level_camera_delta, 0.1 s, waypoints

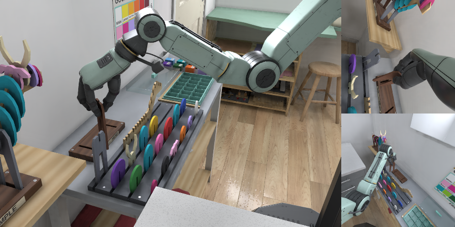R -181 421 754, -16 96 21, -88 -4 -46, 2, tips 20 44 148, 31 63 150, 9 65 150, -14 52 67. Base. Camera 580, 2 50 87, 100 -3 0

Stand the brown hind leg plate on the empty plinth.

R495500503500490500499t502510497i498494498m499496498r500500500 B501500500
